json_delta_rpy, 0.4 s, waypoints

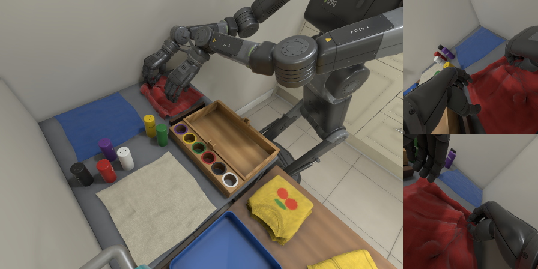R 607 -245 29, 22 10 -97, 89 38 24, 0, tips 15 49 120, 22 59 125, 4 57 124, -12 54 122, -28 56 109. L 534 -114 72, 3 -7 -100, -93 -36 0, 60, tips 15 -9 125, 21 -84 125, 4 -84 125, -13 -85 122, -27 -87 109. Base. Camera 675 500 608, -25 -57 -78, -95 30 8

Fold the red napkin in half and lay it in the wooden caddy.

{"right": {"position": {"x": -2.9, "y": -1.5, "z": 4.1}, "rotation": {"roll": 2.5, "pitch": -5.3, "yaw": -0.1}, "thumb": {"thumb_x": 4.0, "thumb_y": 20.0, "thumb_z": -11.0}, "index": {"index_x": -1.4, "index_y": -16.5, "index_z": -6.4}, "middle": {"middle_x": 0.6, "middle_y": -7.3, "middle_z": -3.2}, "ring": {"ring_x": 0.0, "ring_y": 0.1, "ring_z": 0.0}, "little": {"little_x": 0.1, "little_y": 0.0, "little_z": 0.0}}, "left": {"position": {"x": 0.3, "y": -1.4, "z": -17.1}, "rotation": {"roll": 2.4, "pitch": 0.5, "yaw": 1.1}, "grip": 0.63, "thumb": {"thumb_x": 0.1, "thumb_y": 0.2, "thumb_z": 0.0}, "index": {"index_x": 0.0, "index_y": -0.4, "index_z": 0.0}, "middle": {"middle_x": 0.0, "middle_y": -0.2, "middle_z": 0.0}, "ring": {"ring_x": 0.1, "ring_y": 0.5, "ring_z": 0.0}, "little": {"little_x": 0.0, "little_y": 0.1, "little_z": 0.0}}, "base": {"forward": -0.1, "left": 0.0, "turn_left": 0.0}}
